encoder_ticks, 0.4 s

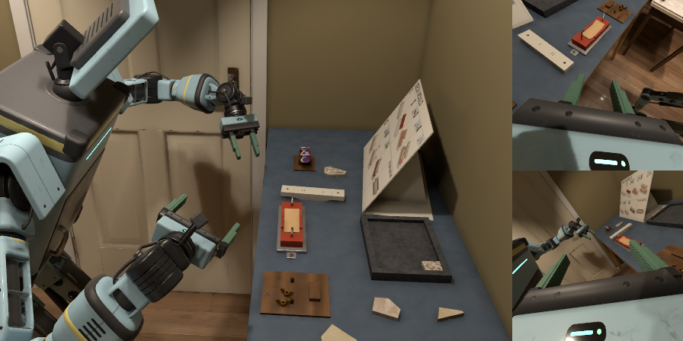R joints 43 49 3 119 -58 61 -25, 455 -222 1088, 27 96 -7, 90 -28 -34, 110. L joints 50 75 -23 110 -62 55 -52, 484 309 961, 33 -75 -57, -92 -40 0, 47. Torso joints 404. Base. Camera 614 -1084 1662, -7 88 -48, 100 8 0
2537,2607,2082,3403,1382,2744,1760,110,2613,2905,1787,3303,1348,2678,1454,47,404,0,0,2048

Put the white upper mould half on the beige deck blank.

2537,2607,2082,3402,1383,2744,1759,110,2692,2862,1711,3338,1111,2570,1745,63,404,0,0,2048
